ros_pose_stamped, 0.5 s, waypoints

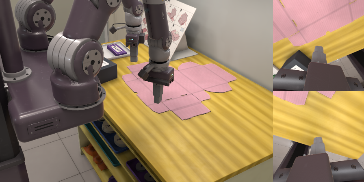R 387 -55 133, 0 -1 -100, 54 -84 0, 0. L 459 251 149, -1 -1 -100, -66 -76 2, 0. Base. Camera -151 -862 737, 42 75 -51, 87 -49 -1
right_pose: {position: {x: 0.3868, y: -0.0547, z: 0.1333}, orientation: {x: 0.960, y: 0.280, z: -0.002, w: 0.003}}
right_gripper: {position: 0.0000}
left_pose: {position: {x: 0.4591, y: 0.2507, z: 0.1493}, orientation: {x: 0.937, y: -0.350, z: -0.002, w: 0.007}}
left_gripper: {position: 0.0000}
base: {forward: 0.0000, left: 0.0000, turn_left: 0.000}

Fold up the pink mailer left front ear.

right_pose: {position: {x: 0.4545, y: 0.0336, z: 0.1072}, orientation: {x: 0.830, y: 0.558, z: 0.003, w: 0.002}}
right_gripper: {position: 0.0002}
left_pose: {position: {x: 0.4882, y: 0.3490, z: 0.0892}, orientation: {x: 0.750, y: -0.661, z: 0.002, w: 0.003}}
left_gripper: {position: 0.0001}
base: {forward: -0.0002, left: 0.0003, turn_left: 0.000}
